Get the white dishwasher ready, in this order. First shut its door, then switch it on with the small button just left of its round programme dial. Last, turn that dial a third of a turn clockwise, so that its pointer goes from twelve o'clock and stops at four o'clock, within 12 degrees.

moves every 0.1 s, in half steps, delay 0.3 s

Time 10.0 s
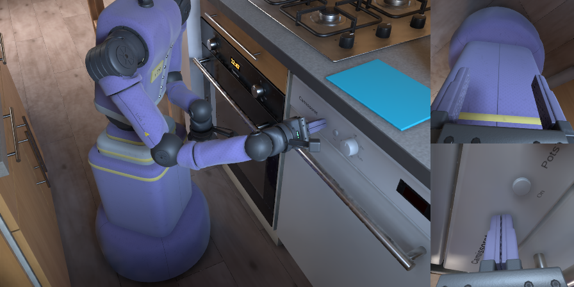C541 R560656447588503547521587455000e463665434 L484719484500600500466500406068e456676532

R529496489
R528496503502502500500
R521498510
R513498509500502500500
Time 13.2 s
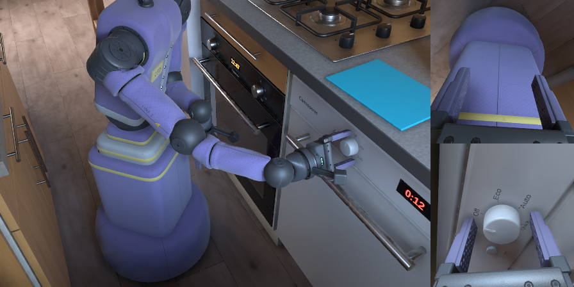C541 R572655424591500542519589459058e478649430 L483719484500600500466500406068e456676532

hold
hold
hold
hold
R494498503502500502500
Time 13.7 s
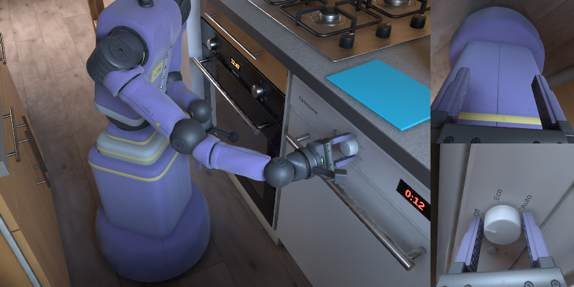C541 R572654424591500542519589459039e478649430 L484719484500600500466500406068e456676532

R494498503523500510500
R494498503546500522500
R494496503572500533500
R494496503589500542500
R494496503595500543500
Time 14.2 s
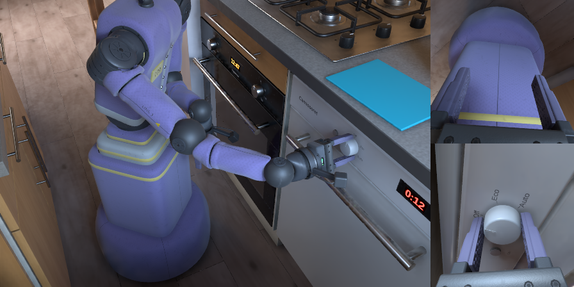C541 R572655424591500542511596475039e478649430 L484719484500600500466500406068e456676532

R494496503597500545500
R494494503599502545500
R494494503599502545500
R496494502597502543500
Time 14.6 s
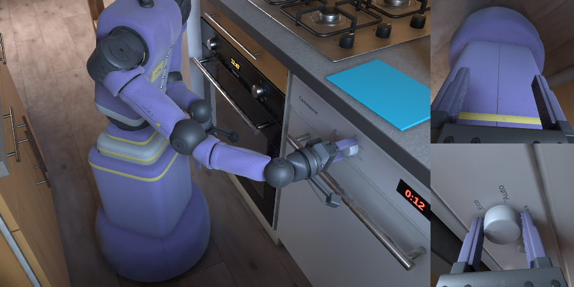C541 R572655424591501542479588543039e478649430 L484719484500600500466500406068e456676532

R496492502592502541500
R496492502580502534500
R496492500561502524500
R496492500533502513500
